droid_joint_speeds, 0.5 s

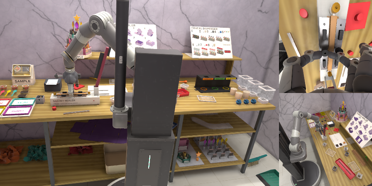R joints -70 41 -19 94 -3 47 30, 428 496 93, 15 2 -99, 98 12 15, 16, tips 0 -22 158, 30 110 168, 0 18 161, -30 106 171. Torso joints 734. Base. Camera -1008 149 739, 91 -8 -40, -6 -100 7

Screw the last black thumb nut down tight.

[-0.33, 0.31, -0.57, -0.32, 0.28, 0.64, 1.54, 0.99, 0.000, 0.000, 0.000, 0.000, -0.017, 0.011, 0.000, -0.002, -0.001, 0.000, -0.002, 0.002, -0.001, 0.000, 0.000, 0.000]
